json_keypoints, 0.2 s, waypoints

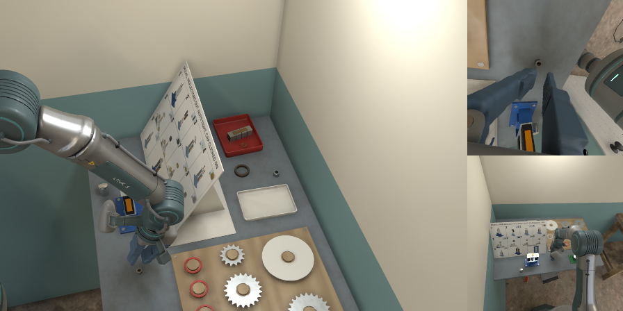R 486 165 48, -37 -2 -93, -85 -39 34, 17. Base. Camera 773 -475 1145, -6 68 -73, 99 14 4
{"arm": {"points": [529.9, 166.8, 159.5, 501.7, 171.8, 41.5, 470.2, 157.4, 54.2]}, "base": [0.0, 0.0, 0.000]}

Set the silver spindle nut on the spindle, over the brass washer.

{"arm": {"points": [529.9, 165.5, 142.3, 502.6, 170.1, 24.1, 471.0, 155.8, 36.5]}}
